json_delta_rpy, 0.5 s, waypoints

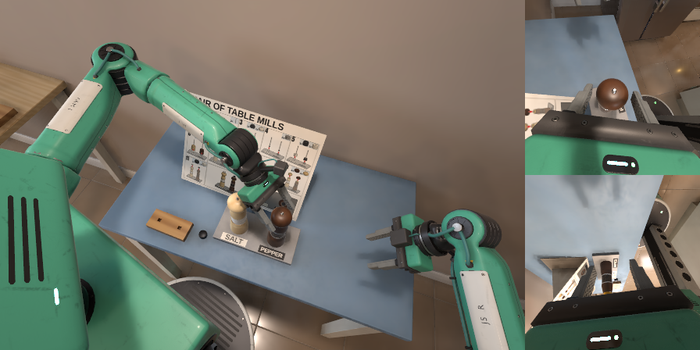R 482 -343 182, -22 45 -86, -90 -44 0, 60. L 429 -112 180, -8 -68 -73, -99 11 0, 70. Base. Camera 158 -213 806, 46 28 -84, 57 -82 4

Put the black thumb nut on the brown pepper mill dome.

{"right": {"position": {"x": -0.1, "y": 0.9, "z": 0.3}, "rotation": {"roll": -0.1, "pitch": 0.0, "yaw": 0.0}}, "left": {"position": {"x": -10.5, "y": 78.0, "z": 43.0}, "rotation": {"roll": 3.0, "pitch": -0.4, "yaw": 0.1}, "grip": 0.43}}
